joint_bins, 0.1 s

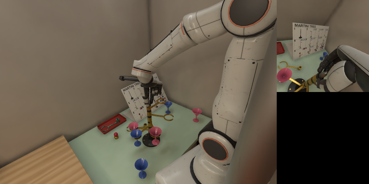R joints -10 -6 132 -61 51 77, 517 -20 315, 0 1 -100, 66 -75 0, 18, tips 22 44 176, 33 84 178, 9 84 177, -15 61 79, -31 60 72. Torso joints 576. Base. Camera -106 367 790, 78 -41 -48, -51 -86 -9

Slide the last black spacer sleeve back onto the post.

128 128 128 128 128 128 6 128 126 128 129 129 128 128 129 128 128 129 128 128 128 128 128 128 128 128
